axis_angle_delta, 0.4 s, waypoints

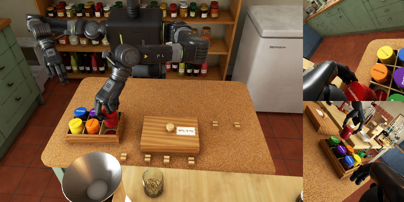R 400 -283 993, 17 12 -98, 81 55 21, 63, tips 15 8 125, 24 85 126, 7 86 126, -10 40 66, -22 39 60. L 612 -16 1003, 0 0 -100, -80 60 0, 45, tips 15 -15 125, 24 -75 126, 6 -76 125, -10 -43 56, -22 -42 51. Base. Camera 1209 225 1590, -75 -10 -66, -11 99 -3

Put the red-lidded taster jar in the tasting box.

right position: 0.0 0.0 0.0; thumb: 0.0 0.0 0.0; index: 0.0 0.0 0.0; middle: 0.0 0.0 0.0; ring: 0.0 0.0 0.0; little: 0.1 0.0 0.0
left position: -0.2 -1.6 -2.1; rotation: -0.54 -0.45 -0.71 0.5; gripper: 3.1; thumb: 0.3 -3.3 -0.8; index: -0.2 1.6 -0.3; middle: 0.0 1.6 -0.5; ring: 0.0 0.0 0.0; little: 0.1 0.1 0.1
